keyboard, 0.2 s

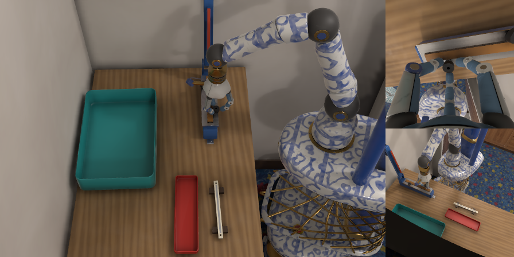R 56 1358 1103, -1 100 0, 62 1 78, 29, tips 0 -23 147, 19 11 147, -20 11 147. Camera 1448, -1 80 60, 100 2 0

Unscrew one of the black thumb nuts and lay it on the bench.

> d1 r1 w1 e24 x1
